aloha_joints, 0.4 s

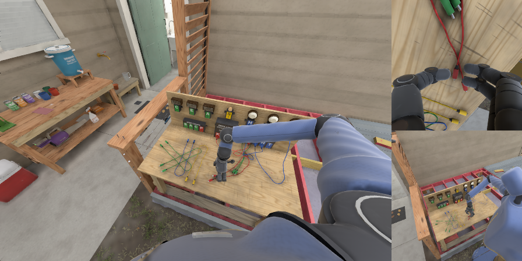R joints 62 53 -97 119 -72 -27 -20, 511 -268 37, -3 2 -100, -99 13 3, 25, tips 0 -24 159, 15 23 160, -15 23 160. Torso joints 914. Camera 135 -25 911, 68 -15 -72, -21 -98 0
[1.084, 0.923, -1.687, 2.072, -1.250, -0.463, -0.354, 0.16, 0.000, -0.024, 0.159, 0.015, 0.023, 0.160, -0.015, 0.023, 0.160, 0.914]

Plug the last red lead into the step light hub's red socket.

[1.040, 0.913, -1.678, 2.019, -1.215, -0.457, -0.250, 0.16, 0.000, -0.024, 0.159, 0.015, 0.024, 0.160, -0.015, 0.023, 0.160, 0.914]
